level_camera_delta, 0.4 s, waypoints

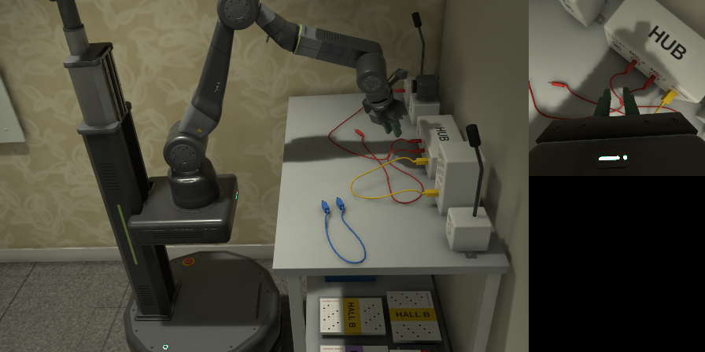R 292 756 1316, 33 91 26, 64 -1 -77, 22. Base. Camera 843, -5 55 83, 100 9 0

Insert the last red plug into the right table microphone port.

R468499568501436500500 B500500500
